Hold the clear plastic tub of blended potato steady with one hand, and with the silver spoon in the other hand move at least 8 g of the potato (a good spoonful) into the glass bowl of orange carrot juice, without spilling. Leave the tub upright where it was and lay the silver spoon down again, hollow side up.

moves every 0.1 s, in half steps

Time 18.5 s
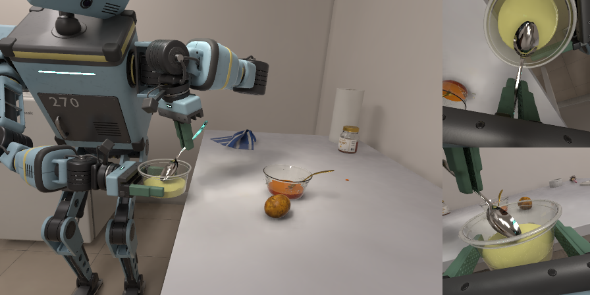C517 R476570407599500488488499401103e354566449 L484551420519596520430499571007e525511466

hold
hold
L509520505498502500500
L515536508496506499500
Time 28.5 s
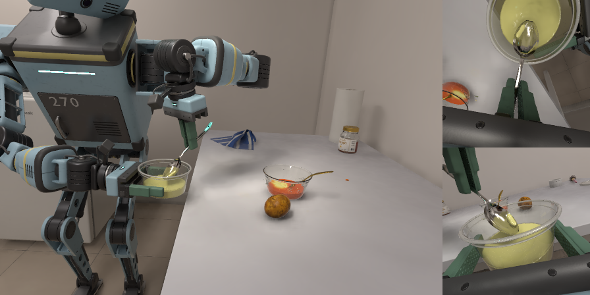C517 R476570407599500488488499401103e354566450 L486551421519597516432501573007e528507471

L498528500507500491500
L496532497
L489522490497500504500
L480514481493500509500
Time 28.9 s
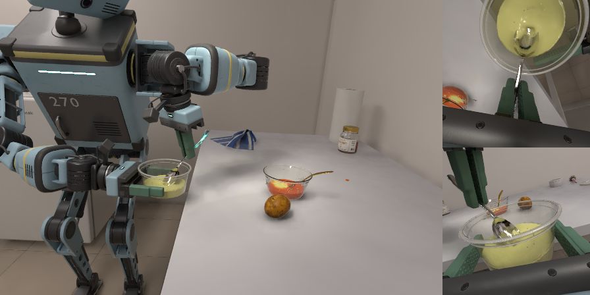C517 R476570407599500488488499401103e354566450 L484557419519597516431501573007e526508468

L473512476490500513500
L482508483478500525500
L500498500458500545500
L513490512443500561500
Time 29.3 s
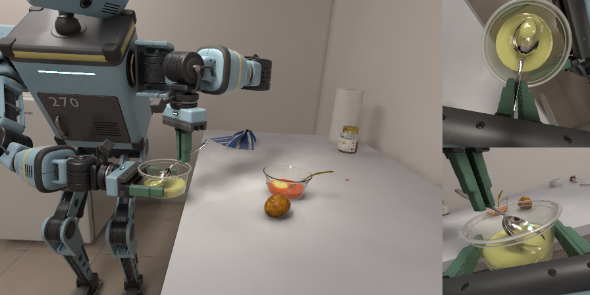C517 R476570407599500488488499401103e354566450 L482558417495600494431501573007e530509478

L514490514441500567500
R500500500e500500500 L513494512441500565500e511510685
L513488510455498546500e496512633
L511476508477496523500
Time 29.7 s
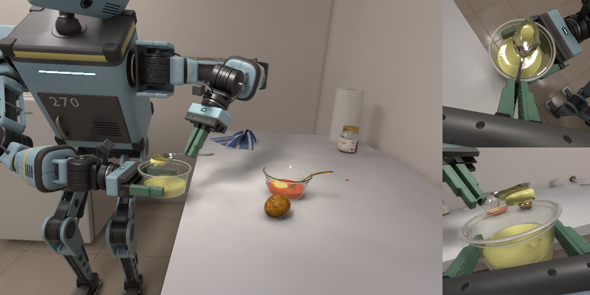C517 R476570407599500488488499401103e354566449 L485556420459582460431500572007e533511513

L517482508493492507500
L531494510500482502500
L552504519502468500500
L571508528502456498500e485504567
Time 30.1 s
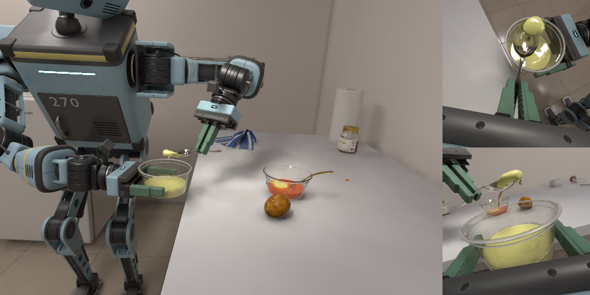C517 R477570407599500488488499401103e354566449 L493555423466581453419500559007e531511522

L585508532502448498500e480504572
L589508532502444500500e478498572
L590510534502444500500e476496559
L590510536502444498500e477494553
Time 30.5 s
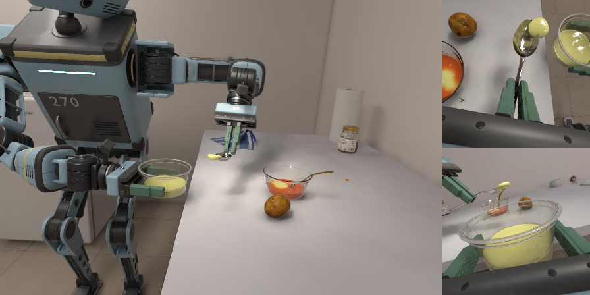C517 R476570407599500488488500401103e354566450 L512557430488582444402499521007e526511537

L590508536502444498500e478494545
L590506536502446498500e481494536
L580508535502450498500e484498528
L571506530500456498500e489496521
